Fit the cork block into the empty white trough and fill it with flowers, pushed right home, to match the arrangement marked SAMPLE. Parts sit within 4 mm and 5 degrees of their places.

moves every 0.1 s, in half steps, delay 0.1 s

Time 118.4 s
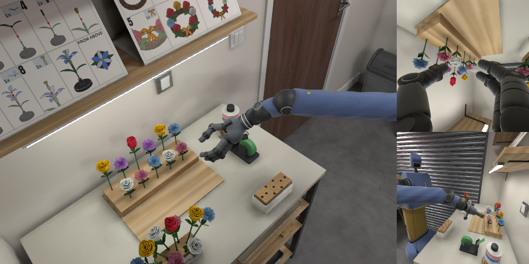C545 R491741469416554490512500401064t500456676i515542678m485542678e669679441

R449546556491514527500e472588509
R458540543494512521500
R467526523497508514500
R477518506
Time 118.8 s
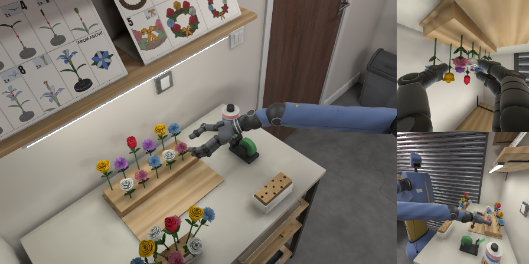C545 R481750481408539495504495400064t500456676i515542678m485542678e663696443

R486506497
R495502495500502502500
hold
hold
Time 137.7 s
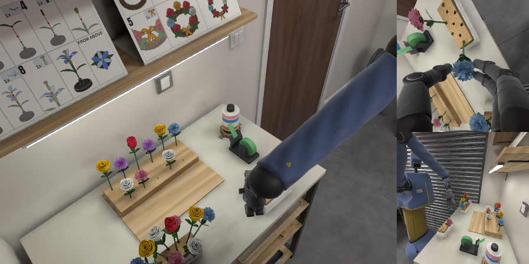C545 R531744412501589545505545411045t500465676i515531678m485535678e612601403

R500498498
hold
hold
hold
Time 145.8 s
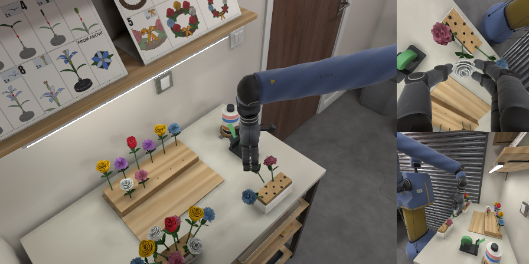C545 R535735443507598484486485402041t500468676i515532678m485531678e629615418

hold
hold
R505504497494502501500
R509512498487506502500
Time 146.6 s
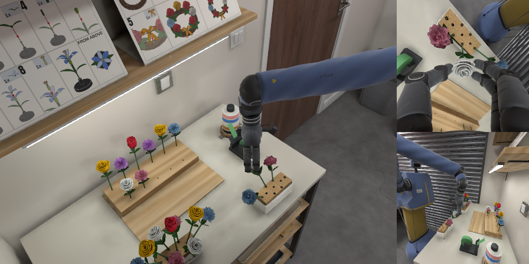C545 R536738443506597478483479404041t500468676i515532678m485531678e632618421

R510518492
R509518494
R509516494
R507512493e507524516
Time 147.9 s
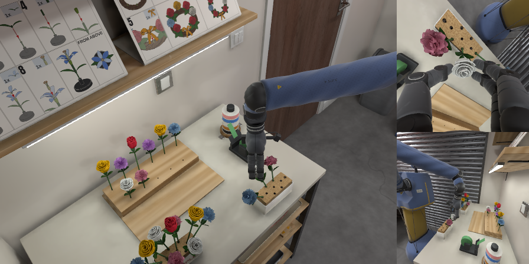C545 R540745441506597478483480404041t500468676i515532678m485531678e636624425

R498480500t500497500i500503500m500503500
R495464503t500496500i500504500m500504500
R489462502t500492500i500507500m500508500
R480472498m500506500
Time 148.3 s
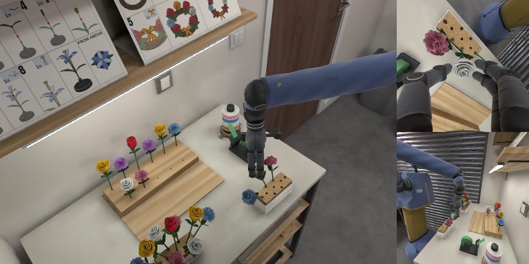C545 R540741442506597478483479404048t500465677i515535678m485534678e636623424

R456480496501502504500t500496500
R430482495504504509500t500497500i500503500m500503500
R410484494509506516500e473510503
R398482489511508520500
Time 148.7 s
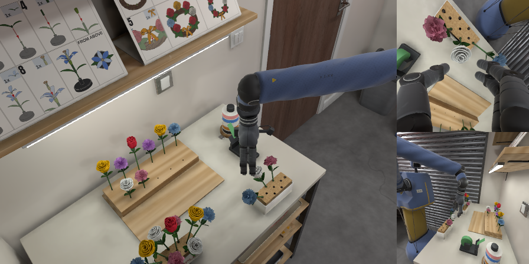C545 R530736442503598479482480404060t500458677i515541678m485540678e631622423

R394482489512510525500
R394484491513510527500
R394486491515512529500e493528515
R394488489515512531500e495528515
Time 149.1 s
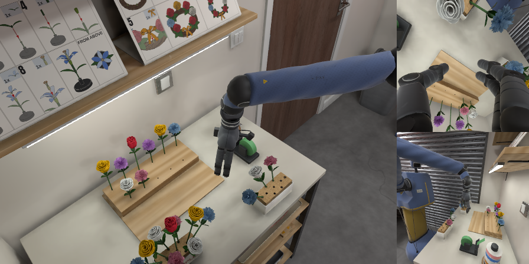C545 R507734440486598488479485403062t500457677i515542678m485542678e626625425

R394488489516512533500e493530515
R392488490516512533500e489534516
R392488490516512535500e483536515
R392490490516514535500e479536514
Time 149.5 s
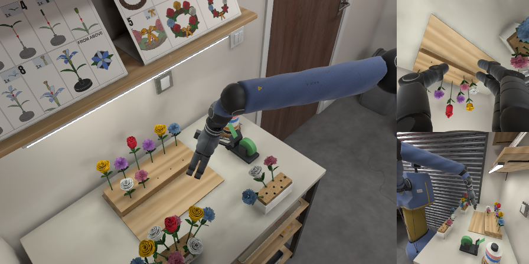C545 R482731439464593501473491404062t500457677i515542678m485542678e622630427

R394490489516514535500e472536511
R394492489518512534500
R394494491518512534500
R392494492516512533500e446542504
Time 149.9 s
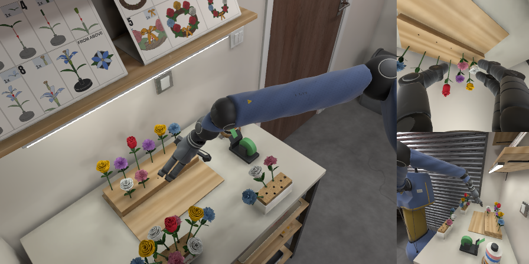C545 R458730438444581516465494406062t500457677i515542678m485542678e614636428

R391496494514512533500e439540499
R393496495515512531500
R393498497515510529500
R392502499515510527500e423554490
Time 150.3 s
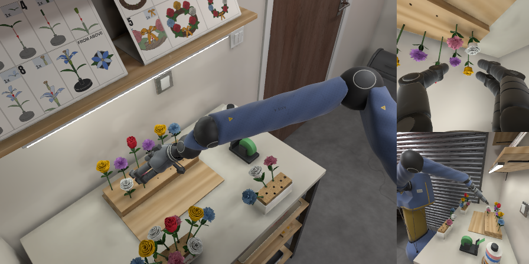C545 R434729437430565529458495409062t500457677i515542678m485542678e600644427

R399510506514510525500e423554486
R408514512511508520500e428556485
R432518514508504514500e447548488
R459514513504502509500e467532492
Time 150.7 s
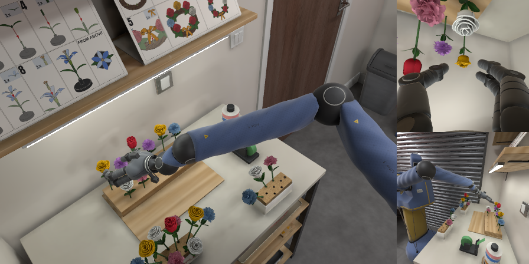C545 R411731439423550539453495412062t500457677i515542678m485542678e583654423

R484506507e486522499
hold
hold
hold
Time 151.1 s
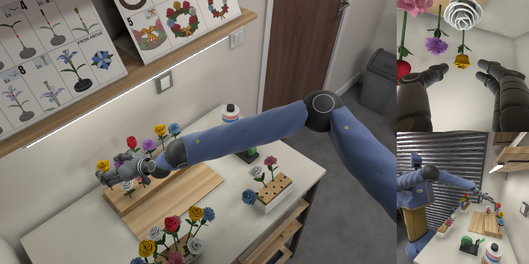C545 R406733441421546541452495412062t500457677i515542678m485542678e579658422

hold
hold
R487502502
R477506506
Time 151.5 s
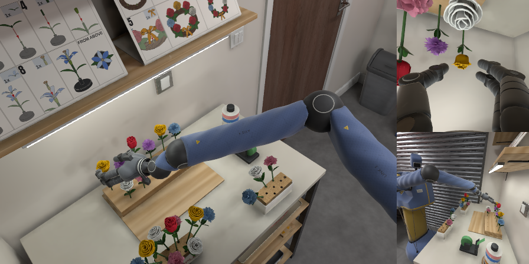C545 R406733441421546541452495412062t500457677i515542678m485542678e579658422

R472510509502500500500
R472512511t500504500i500495500m500496500
R475510512t500505500m500495500
R480508507t500505500i500495500
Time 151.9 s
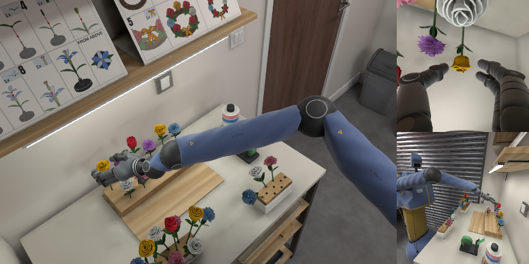C545 R400735444421546541452496412061t500457677i515541678m485541678e574662420

R489504502t500505500i500494500m500495500
Rt500505500i500494500m500495500
Rt500505500i500494500m500495500
Rt500505500i500494500m500495500
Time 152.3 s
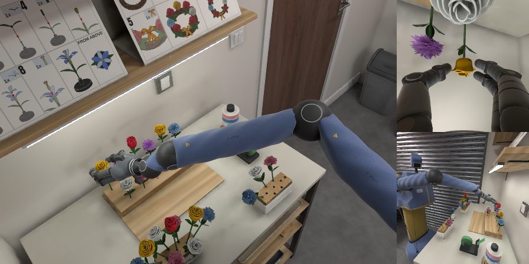C545 R397737445421546541452496412048t500464677i515534678m485535678e571664420

Rt500499500i500499499m500495500
Rt500499500m500495500
Ri500500499m500499500
Rt500507498i500496499m500499499
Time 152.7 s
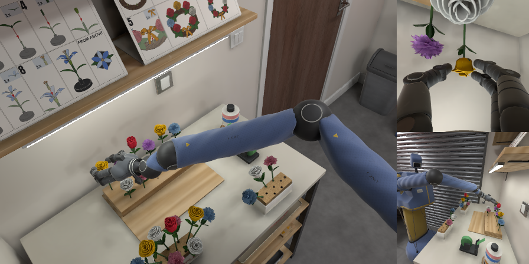C545 R397737445421546541452496412045t500464677i515533678m485530678e571664420

Rt500512497i500492499m500496499
Rt500515496i500489498m500492498
Rt500512497
Ri500488498
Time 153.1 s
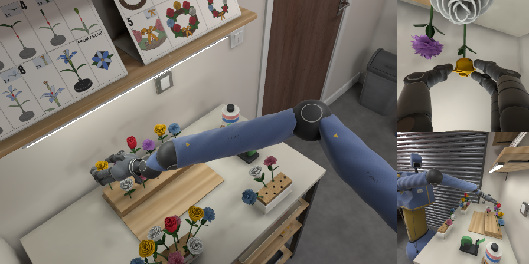C545 R397737445421545541452496412041t500467676i515533678m485530678e571664420

R498494498
R498480498m500492498e495490493
R501462496
R501448496
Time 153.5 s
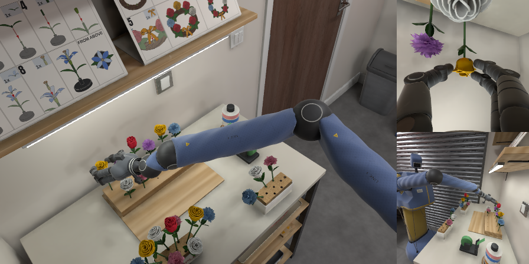C545 R397735445421545541452495412041t500468676i515532678m485530678e571662419

R500440498
R509428498501496496500e513462494
R519414497501490496500e529450499
R541406497503486496500e551444509
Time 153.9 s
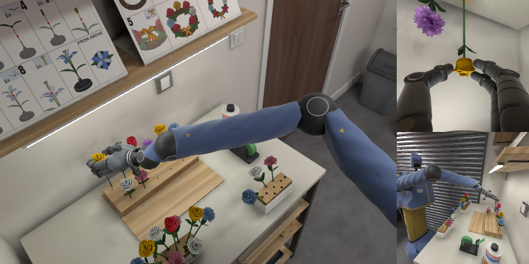C545 R398723445421546540453496412041t500468676i515532679m485529678e574655418

R562416497503484494500
R578428496501484492500
R588442496501482492500
R595452493501480494500e601466527
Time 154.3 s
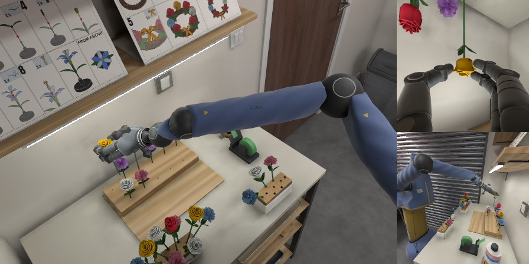C545 R411705445419548532463499407041t500468676i515532679m485529678e589642422

R598466489501480492500e602472523
R600474486501478492500e602480521
R602480486501476492500e604484519
R604484485502476490500
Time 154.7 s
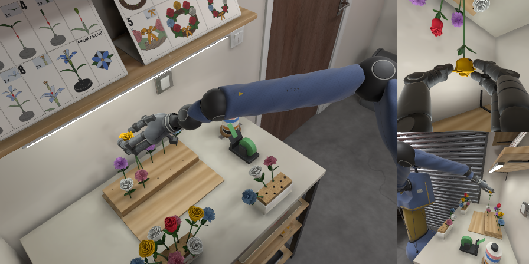C545 R433696443417552521477503403041t500468676i515532679m485529678e613634427

R605488483502476490500
R603494480502476490500e598498508
R604496478501476492500e597498504
R602498476501476492500e595500501
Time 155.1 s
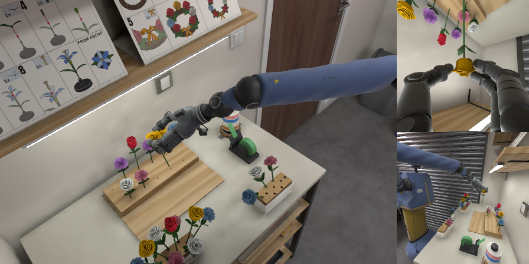C545 R456694440418556508494506400041t500468676i515532679m485529678e636631429

R602500474502476490500
R601504472502476490500
R601508472502476490500
R601508470502478490500e585504491
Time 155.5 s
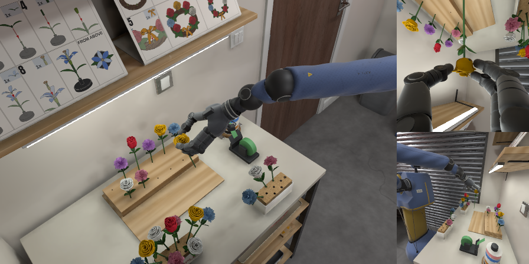C545 R479694435421561496511508401041t500468676i515532679m485529678e658631428

R601510468502478490500e582502486
R600514465501478492500e580508486
R596518465501480492500
R594522462501480492500
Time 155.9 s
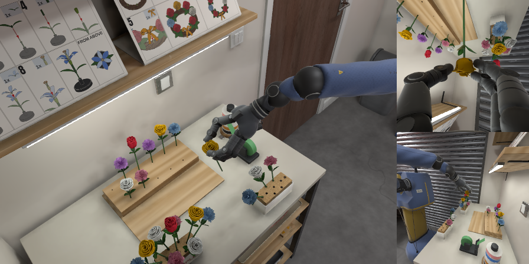C545 R502697428425565485527509404041t500468676i515532679m485529678e677631425

R595528460501480492500
R592536464501482492500e570520482
R588546465501486492500e566520482
R574558473501490494500e557530490
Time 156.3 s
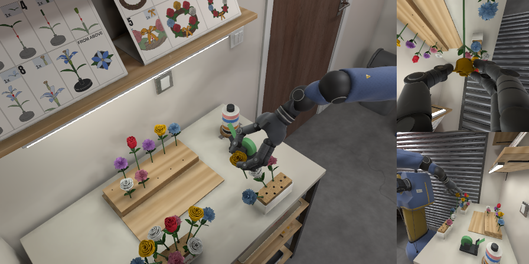C545 R524703421431568476540509409041t500468676i515532679m485529678e694635421

R555564486501492496500e543540500
R535556498e528532501
R518542503e514522503
R506520501e506512503
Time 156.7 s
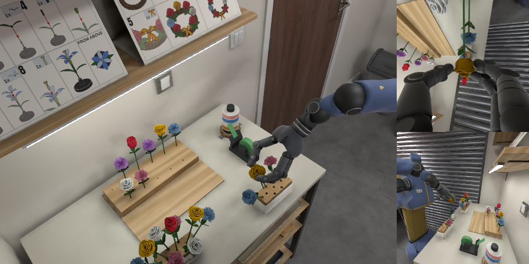C545 R537717418434570473545509411041t500468676i515532679m485529678e704643420

Re504504501
hold
hold
hold
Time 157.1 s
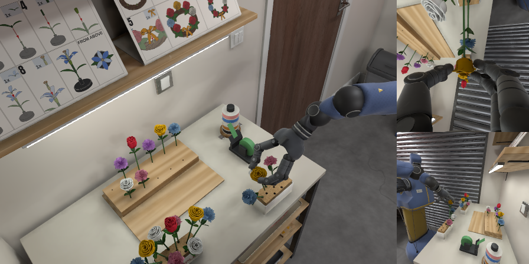C545 R538719418434570473546508411041t500468676i515532679m485529678e704643420

R498500500496502497500
R500504500494502497500
R500506502494502497500
R502506502494502497500
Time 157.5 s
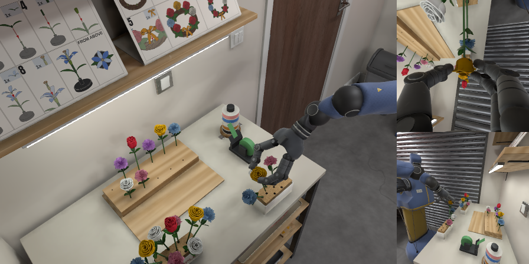C545 R538720419435571472545505411041t500468676i515532679m485529678e703643421

R502508500
R502510500
R504514501
R506518501
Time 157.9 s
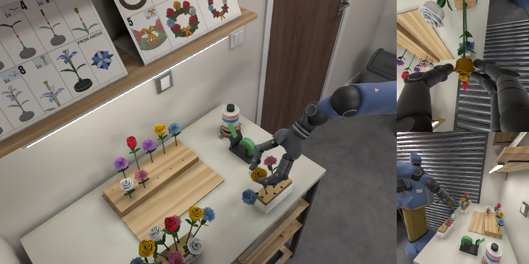C545 R538722419436571471544503410041t500468676i515532679m485529678e703644421

R506520501
R506520501
R504516501
R502514500e506506501
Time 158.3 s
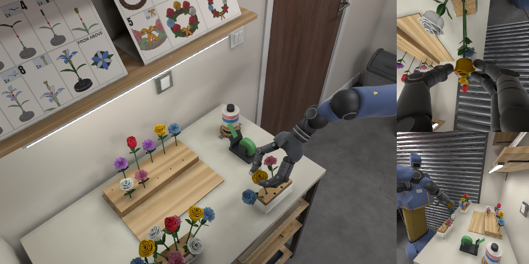C545 R540727420436571471544503410041t500468676i515532679m485529678e704647422

R502510500
R502504500
R500502500t500510498i500488497m500492498
hold
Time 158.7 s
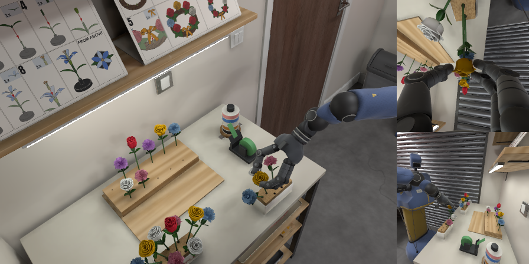C545 R541729421436571470544503410040t500468676i515532679m485529678e704647422

hold
R500498498t500508498i500492497m500494498
Rt500503499i500497499m500498499
Rt500499500i500501500m500501500
R501498496t500498500i500502501m500502501
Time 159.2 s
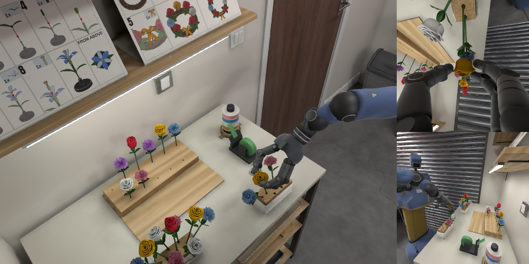C545 R541730421436571471544503410041t500467676i515532678m485529677e704647422

Rt500497500i500503500m500504500
R502496498t500496500i500504500m500505500
R510484502t500492500i500508500m500510500
R521470508t500495500i500506500
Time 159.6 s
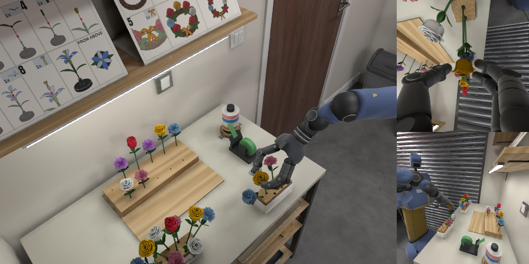C545 R541729422436571471544503410049t500463676i515536679m485534678e705648422

R524460515m500505500
R516452525500502502500t500499500m500502500
R486450544497506504500e498492498
R457454557497508506500t500498500i500502499m500502500e472490511
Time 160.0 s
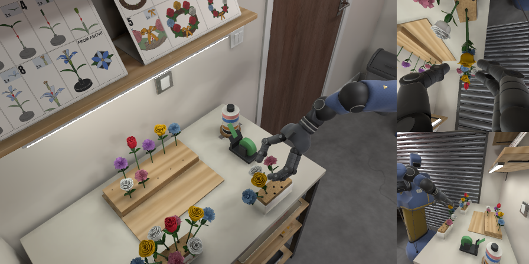C545 R545720427434570471543503410059t500459676i515541679m485540678e710647419

R428468560496510509500e455500524
R415484552496512511500e446510531
R409498542496514513500e443518532
R402508535495516515500
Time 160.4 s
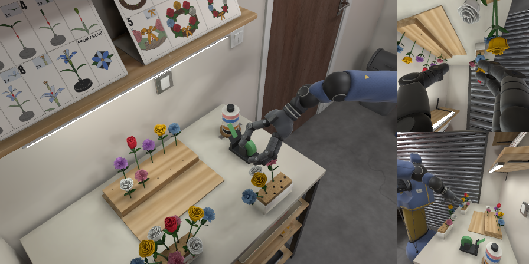C545 R529715440428564474536502407062t500457676i515542678m485542678e699645424

R400518526495516515500
R398526522495518515500
R399530516495518515500
R401534510495518517500e437550533
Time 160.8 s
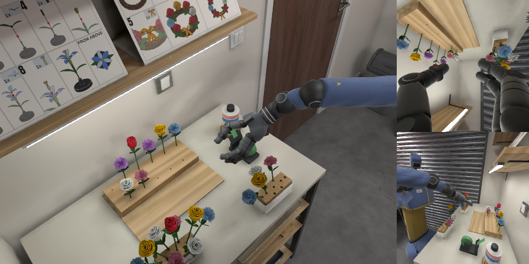C545 R507720447419556480524501403063t500457676i515543678m485542678e685651431

R402540504495518517500e435552531
R404544503495518515500e434556529
R405546499495516515500e432560526
R403546497495516515500e424564525
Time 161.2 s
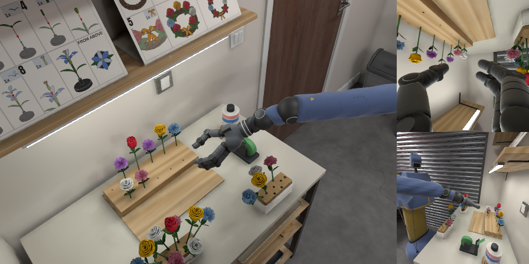C545 R485729449412546488513498401063t500457676i515543678m485542678e669661438

R405548495496514513500e423562520
R406550493496512511500
R404550491499510508500
R404548491e405550507
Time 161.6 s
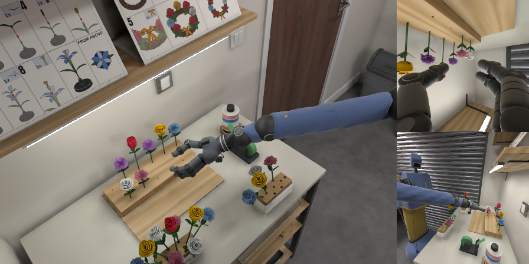C545 R463740448408539494504495400063t500457676i515543678m485542678e650673442

R408546489501504504500e408542502
R416540491
R437530490
R459516492500502500500
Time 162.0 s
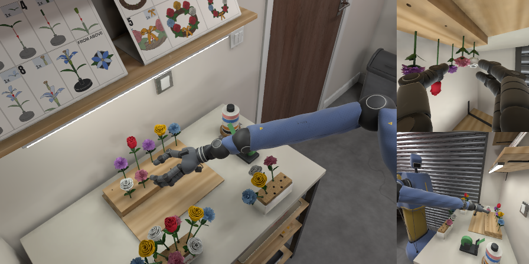C545 R444749447407537496503495400063t500457676i515543678m485542678e631681443

R481506494
R492498497
hold
hold
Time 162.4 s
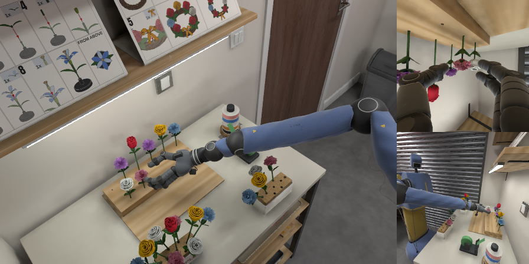C545 R440751447407537496502495400063t500457676i515543678m485542678e625684442

hold
R489500496
R476504496
R468508496
R466508496t500504500i500496500m500496500e460512495
